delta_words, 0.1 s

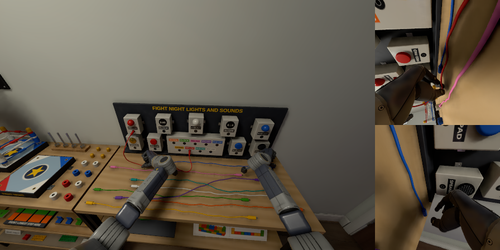R 479 583 518, 80 59 -2, 8 -7 99, 8, tips 15 31 124, 16 63 125, 6 44 74, -10 40 66, -21 39 60. L -256 606 528, -81 59 1, 5 9 -99, 0, tips 20 -38 126, 26 -50 126, 6 -44 64, -10 -41 58, -21 -40 52. Base. Camera 627, 0 54 84, 100 0 0

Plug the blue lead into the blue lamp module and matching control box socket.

R left 1 up 1 near 1 close 1t500501500i499501500m500500500r500500500l500500500 L left 14 up 2 near 13 tipaway 0 open 1t497479492i493515493m500500499r499499499l500499499 B500500500
